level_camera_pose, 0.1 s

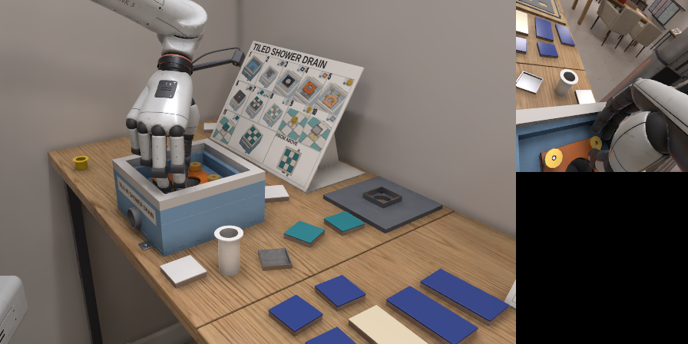R -145 386 828, -1 100 1, -15 1 -99, 26, tips 21 43 176, 34 90 178, 9 90 178, -14 57 91, -31 55 81. Base. Camera 492, 0 41 91, 100 -1 0
R464596457499600501485501401026t500500500i500500500m500500500r500500500l500500500 B500500500

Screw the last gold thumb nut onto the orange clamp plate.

R464596457500600500533500406027m500501500l501500502
